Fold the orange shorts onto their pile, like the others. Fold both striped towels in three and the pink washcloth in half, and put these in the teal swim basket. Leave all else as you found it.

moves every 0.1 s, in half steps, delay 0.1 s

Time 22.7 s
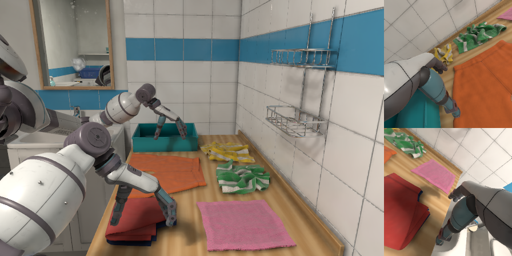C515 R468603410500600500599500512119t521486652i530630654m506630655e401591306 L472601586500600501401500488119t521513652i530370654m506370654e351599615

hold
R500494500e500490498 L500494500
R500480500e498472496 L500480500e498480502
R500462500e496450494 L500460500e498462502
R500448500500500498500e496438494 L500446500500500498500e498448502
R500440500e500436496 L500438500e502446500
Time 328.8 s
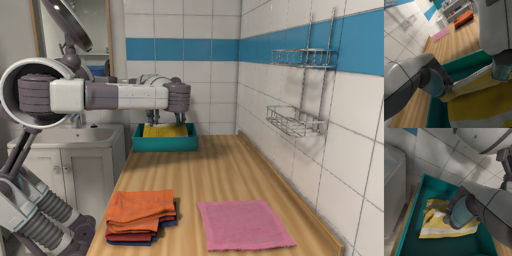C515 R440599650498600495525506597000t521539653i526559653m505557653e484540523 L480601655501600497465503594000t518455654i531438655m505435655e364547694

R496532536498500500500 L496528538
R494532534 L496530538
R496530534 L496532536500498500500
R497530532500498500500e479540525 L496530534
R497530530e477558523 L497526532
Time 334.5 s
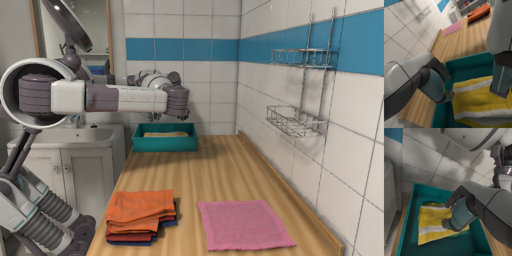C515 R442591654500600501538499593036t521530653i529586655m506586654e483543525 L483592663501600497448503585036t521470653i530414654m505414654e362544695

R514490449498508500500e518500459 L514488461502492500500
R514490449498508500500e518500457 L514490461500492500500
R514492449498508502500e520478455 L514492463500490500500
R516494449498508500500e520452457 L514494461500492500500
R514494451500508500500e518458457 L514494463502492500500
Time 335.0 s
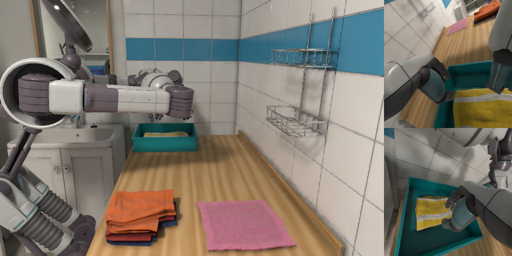C515 R445588641500600501545499589036t521530653i529586655m506586654e488541514 L486589653500600499442501581036t521470653i530414654m505414654e365544694

R514496451500508500500 L512496462502494502500
R512500454498506502500 L511500468502494502500
R509500470498504500500 L509500478500496500500
hold
hold
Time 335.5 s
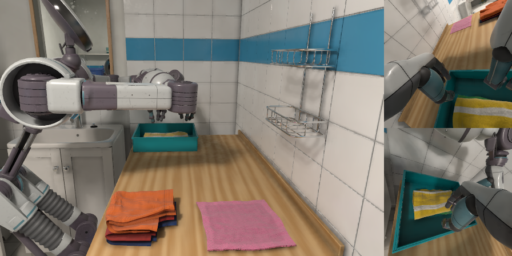C515 R448587630500600501550499587036t521530653i529586655m506586654e491536504 L489588645500600500437500578036t521470653i530414654m505414654e368545694

hold
hold
hold
B500498500
B499496500
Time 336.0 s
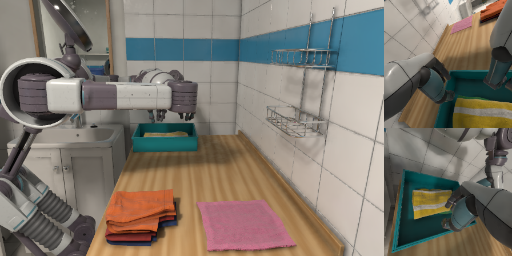C515 R448587630500600500550500587036t521530653i529586655m506586654e491535505 L489588645500600500437500578036t521470653i530414654m505414654e368545694

B499492500
B499489500
B499485500
B498482500
B497479500
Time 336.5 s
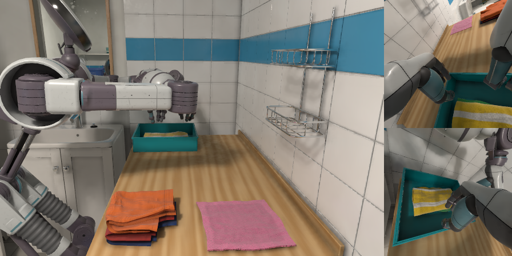C515 R449587626500600500550500587036t521530653i529586655m506586654e492535500 L490588641500600500437500578036t521470653i530414654m505414654e369545689

B497476500
B497473501
B497471501
B496468500
B496466500
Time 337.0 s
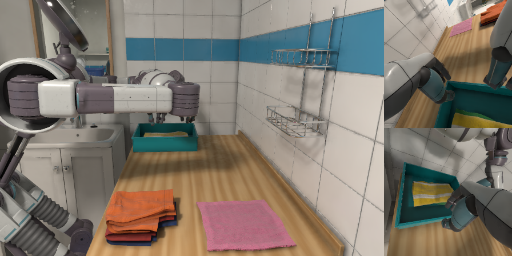C515 R450587613500600500550500587036t521530653i529586655m506586654e493535488 L491588629500600500437500578036t521470653i530414654m505414654e370545677

B496464500
B496463501
B496461500
B495459500
B495458500
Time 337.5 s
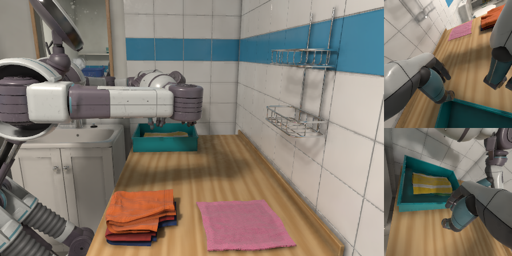C515 R452587595500600500550500587036t521530653i529586655m506586654e495535470 L493588610500600500437500578036t521470653i530414654m505414654e372545659

B495458501
B495458501
B495457500
B495457500
B496458500
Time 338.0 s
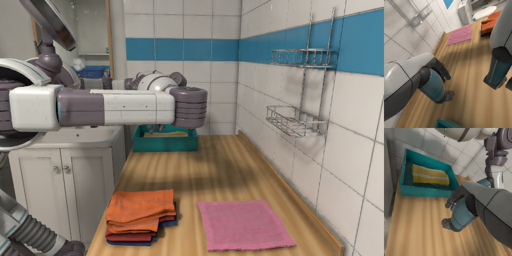C515 R454587574500600500550500587036t521530653i529586655m506586654e498535449 L495588589500600500437500578036t521470653i530414654m505414654e374545638

B496459501
B495459500
B495460500
B496462500
B496464501
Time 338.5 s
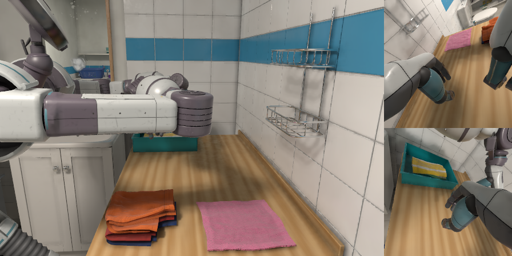C515 R457587553500600500550500587036t521530653i529586655m506586654e500536428 L498588569500600500437500578036t521470653i530414654m505414654e376545617

B496465501
B496467500
B497470500
B497473500
B497476500
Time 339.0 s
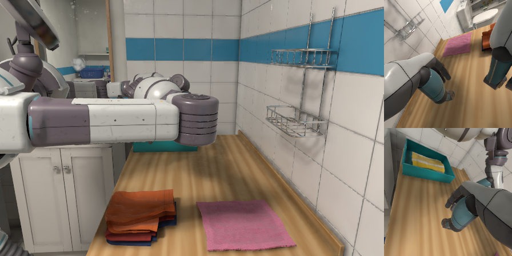C515 R459587536500600500550499587036t521530653i529586655m506586654e502536411 L500588551500600500437500578036t521470653i530414654m505414654e378545600

B497478500
B498481500
B498484501
B499488500
B499491500
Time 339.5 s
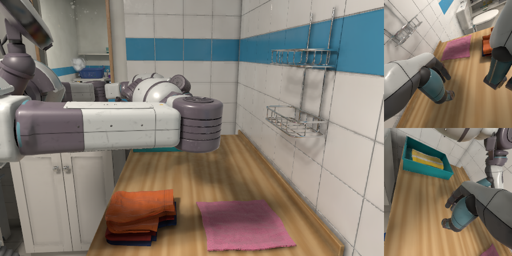C515 R460587526500600500549499587036t521530653i529586655m506586654e504535401 L501588541500600500437500577036t521470653i530414654m505414654e379545589

B500495500
hold
hold
R502500500 L502502500t500501500i500499500m500499500
R508500492t500497500i500504500m500504500 L508502490t500504500i500496500m500495500
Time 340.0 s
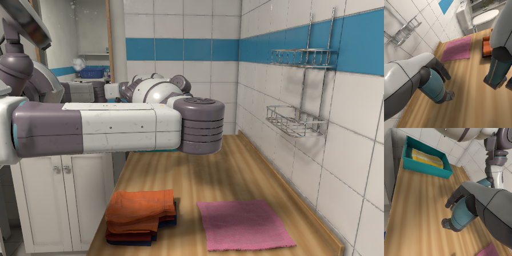C515 R460587524500600500549500587036t521530653i529586655m506586654e504535399 L501588539500600500437500577036t521470653i530414654m505414654e380545587

R517500483500498500500t500493500i500507500m500507500 L517504477500502500500t500508500i500492500m500492500
R525500473t500493500i500507500m500507500 L523506467500504500500
R531502469500498500500 L528508463
R533502467500498500500 L530508459500504500500
R536504466 L532510455500504500500
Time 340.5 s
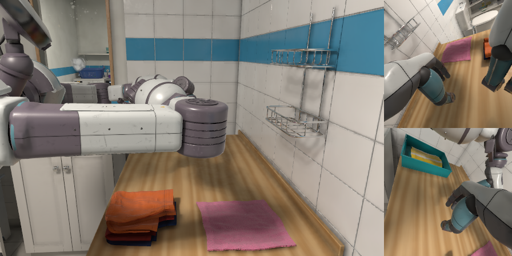C515 R464587519500600500548499588050t521523653i530593655m506593655e506535393 L505590533500600500438500579052t521478653i530406655m505406654e385547586

R538504462500496500500 L536512450500504500500
R540506458 L538512446500504500500
R544506454500496502500 L541514444500506500500e555512482
R544508452 L543516442502506500500
R546508450500496500500 L545516440500506500500
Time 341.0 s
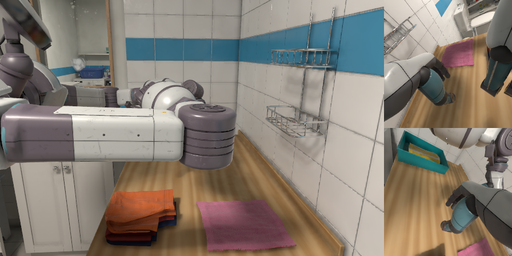C515 R474588509500600500546499589051t521522653i530594655m506594655e508536379 L514592521500600499441500581052t521478653i530406655m505406654e398552582

R546512448498496500500 L545518436500506498500
R548512446498496500500 L545520436500506498500
R549512444500496500500 L545522434500506500500e561516471
R549514442500496500500 L545522432500506500500e564514467
R549514442500496502500 L547522432500506498500e564514465
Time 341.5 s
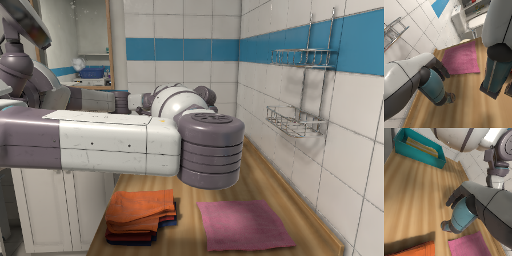C515 R486591496500600500543500590051t521522653i530594655m506594655e508537361 L525597505499600500446500584052t521478653i530406655m505406654e414556575

R549516440500496500500 L547522430500506498500
R549520438500496500500 L545526430500506500500
R549522436 L545526426500506500500
R551528434500498500500 L547530424500506498500
R551534432500496500500 L547532424500504498500e560514451
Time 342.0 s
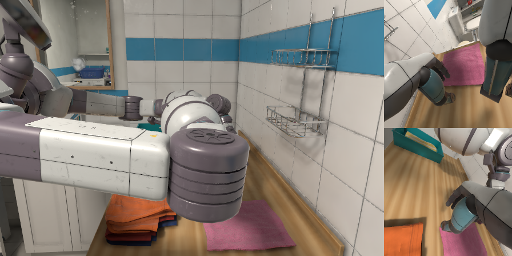C515 R498595481500600500540500592051t521522653i530594655m506594655e506540342 L537603487499600500450500587052t521478653i530406655m505406654e430560565

R551538432 L545532426500504498500
R547538434498496502500 L543530428500504500500
R543540436 L541532430500506500500
R541540442500496500500 L539530436500506498500
R536542446 L537530444500504498500
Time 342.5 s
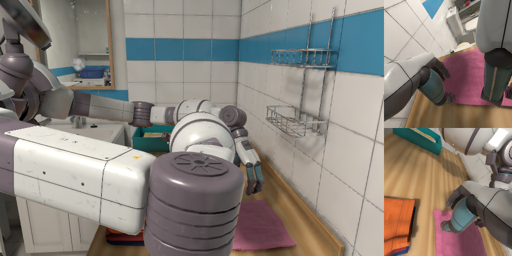C515 R510604464500600500537500593051t521522653i530594655m506594655e501543325 L548611469499600500454500589052t521478653i530406655m505406654e445565551

R532538453500498500500e482506459 L530528449500504498500e536508458
R526534461500498500500 L528526455500504498500
R521532467500496500500 L524522463500504498500
R515532473 L519524469
R515528477 L517520477500502500500
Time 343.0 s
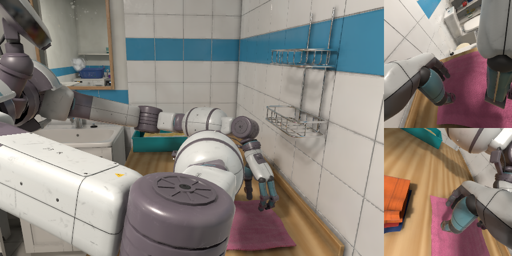C515 R517614453500600500534500594051t521522653i530594655m506594655e496546315 L556618456500600500458500591052t521478653i530406655m505406654e453568540

R511526480 L515520479
R509524484500498500500 L515518483
R507522486 L511516484500502498500
R506520490 L509512488
R504516492 L506510492
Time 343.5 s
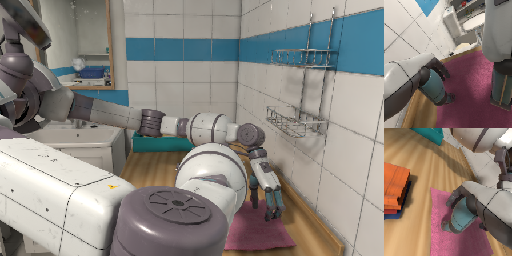C515 R520620448500600500533500594051t521522653i530594655m506594655e494549312 L560623451500600500459500591052t521478653i530406655m505406654e457570534

R502510496 L504506496
hold
L500500500
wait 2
R500504500 L500504500
R500510500 L500510500
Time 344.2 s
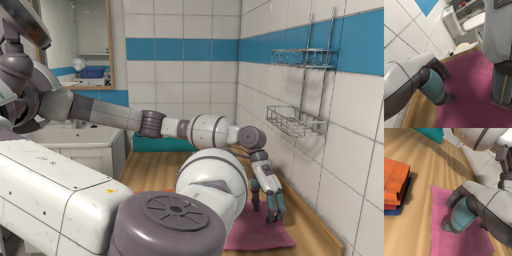C515 R521623447500600500533500594051t521522653i530594655m506594655e493550311 L561625450500600500459500591052t521478653i530406655m505406654e457571532

R500518498 L500518500
R500522498 L500520498
R500522498 L500520498
R500520498 L500518498498500500500
R500516498 L500518500
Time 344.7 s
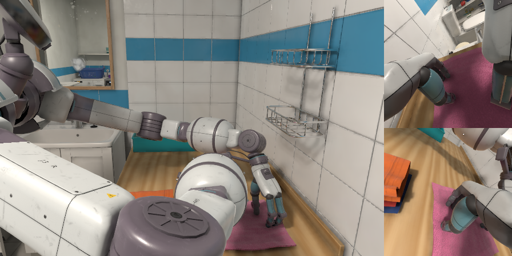C515 R521627447500600500533500594051t521522653i530594655m506594655e493552311 L561628450500600500459500591052t521478653i530406655m505406654e457573532

R500516498 L500518500
Rt501499500
R502512498 L502514500m501499501
Ri501501500m501501501 L502512500t501499500
hold
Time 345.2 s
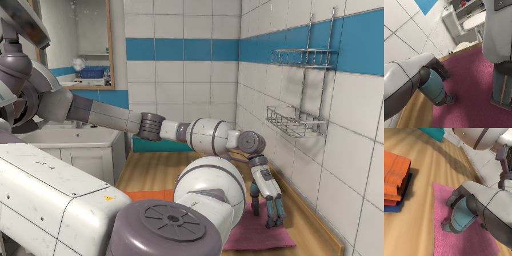C515 R521628447500600501533499594051t521522653i529594655m505594654e493553311 L561629449501600499459501591052t521479653i530406654m506407654e457573531

R500510498t501499501 Lt501498501m500498501
hold
R500510500 L500510500
Lt501498500
Rt501498500m500501500 Li500499501
Ri500501500 Lm500498501
Lt501498500
R500508498
hold
Rm499501501 Lm500498500
Rt501498500 Lt501498499i500499499
Rt501501500i500499500m500500501 Lt501496499i500503499m500501500
R502510500t500505500i500495500m500496500 Lt500494500i500506500m500505500
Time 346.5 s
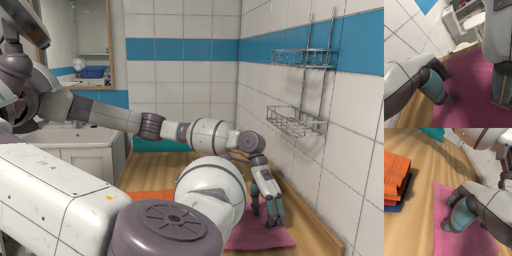C515 R521628447500600501533499594052t521522653i530594654m505594654e493552311 L561629450501600499459501591052t521478653i530406655m506406654e457573531

R502510498500500500500m500495500 L500510500t500495500i500504500
R504510498i500495500m500495500 Li500505500m500505500
Rt500505500i500495500m500495500 L498512502t500495500i500506500m500505500
R504510500i500495500m500495500 Lm500505500
R504510500t500505500i500495500m500495500 Li500505500m500505500
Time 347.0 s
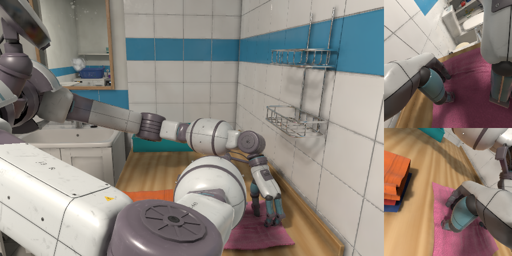C515 R521628447501600501533499594042t522526653i530589655m506589654e493553311 L560629449501600499459501591041t521474653i530413655m506413654e457573532

Rt500505500i500495500m500495500 L500512500t501495500i500506500m500504500
R504510498t500505500i500495500m500495500 Lt501494500i500506500m500504500
R506510498t500506500i500494500m500495500 L498512500i500506500m500504501
Rt500506500i500494500m500495500 Lt500493500i500507500m500504501
Rt500506500i500494500m500495500 Lt500493500i500507500m500505500
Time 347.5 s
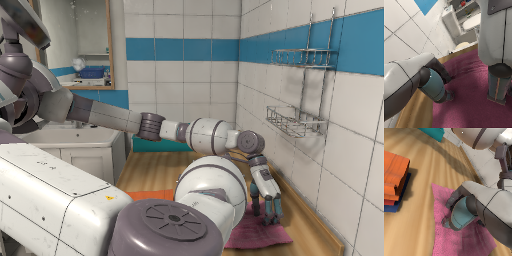C515 R522628447501600501533499594030t522531654i530582655m506582654e493552311 L560629449501600499459501591030t521470654i530421655m506420655e457573532

R504510498t500506499i500493499m500495500 L500510500t500493500i500507500m500506500
R506512498t500507499i500493499m500495500 L498512500t500492499i500508499m500505500
Ri500493500m500495500 Lt500492499i500508499m500505500
R504510498t500505500m500495500 Lt500493499i500507499m500505500
R504510498t500504500i500494500m500495500 L500510502t500494500i500506500m500505500
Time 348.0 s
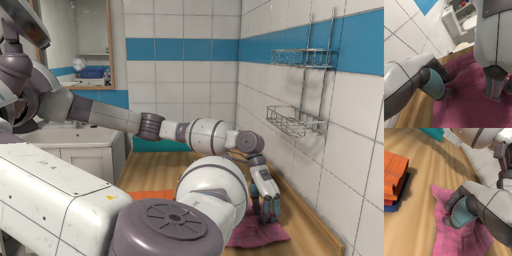C515 R522628447501600501533499594016t521538653i530574655m505575655e493552311 L559629449501600499459501591013t522463654i530431655m506428654e456574532

R504510498t500505500i500492499m500495500 Lt500494500i500506500m500505500
R504510498t500506500i500492499m500495500 L500512500t500499500i500506499m500505500
R504510498t500507500i500497499m500495500 L500512500m500505500
R504512498t500502499m500494500 Lt500500499i500504499m500505500
R504512498m500494500 L500512502t500496499m500502500
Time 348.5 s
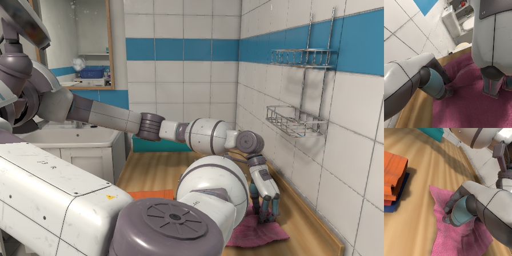C515 R523627447500600501533499594008t522541655i530570656m505568655e493552311 L559629449501600499459501591005t521462654i530437655m506435655e456574532

R504510498m501493499 Lt501486497i500508498m500502499
Rt500509498i500495498m501497498 Lt502477493i499513494m500504497
Rt501519495i500489496m501496497 Lt503470490i499518492m500507496
Rt502528491i499484494m500493496 Lt503470490
R500510498t502529490i499482493m500492496 Li501519492
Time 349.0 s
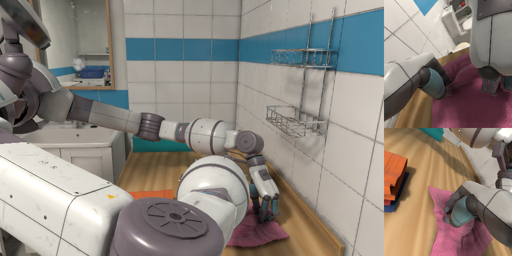C515 R523627447501600501533499594004t522542653i530568655m506565654e493552312 L559629449500600499459501591001t519459653i526437654m505438653e456574533

hold
Rt503528490m501492496 Lm501507497
Ri499483493
Lt505471490
Rm501491496
R502506500 L502504500
R500496500 L500494500m501508496
R500482500i499483493 L500482500
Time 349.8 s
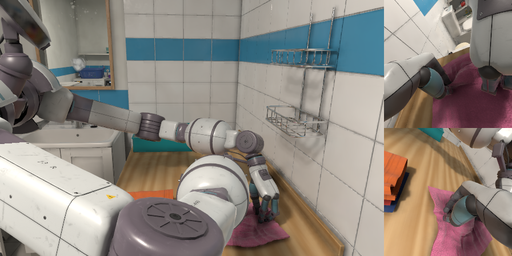C515 R523627447500600501533499594000t522544653i530566654m506563654e493552312 L559628449500600499459501591000t520458654i527437655m505438654e456574533

R498470500t503528489 L498470502
R496462500 L494460502t504471489
R492458500500498500500 L492456502
R492454502i500484493 L492454502
R490452502 L490452502502500502500
